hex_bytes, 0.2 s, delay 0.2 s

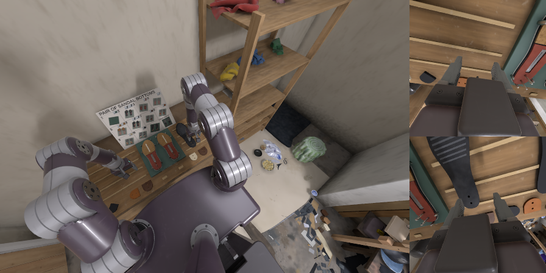R -69 825 488, -5 99 12, 86 -2 51, 69. L -456 837 239, 0 100 0, 82 0 57, 70. Base. Camera 910, 1 86 51, 100 -1 0

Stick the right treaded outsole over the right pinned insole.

8987AB8128107A07C442D8057FF803800800800416800800800
